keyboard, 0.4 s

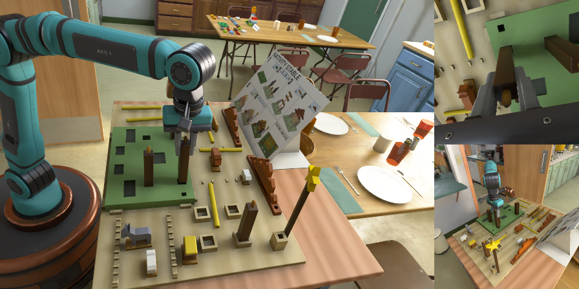R -21 455 563, 0 100 0, -98 0 -22, 24. Base. Camera 1530, 8 60 80, 99 -14 0

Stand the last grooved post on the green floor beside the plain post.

> f4 w1 x24
